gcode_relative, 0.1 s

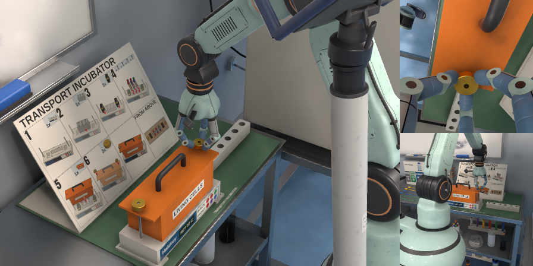R 427 11 945, 0 0 -100, 100 -5 0, 22, tips 0 -19 146, 17 9 146, -16 9 147. Base. Camera -389 910 1884, 54 -59 -60, -74 -67 0

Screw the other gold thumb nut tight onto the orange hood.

G91 G1 X0.0 Y0.0 Z0.0 A0.2 B-0.2 C-12.7 S7.0
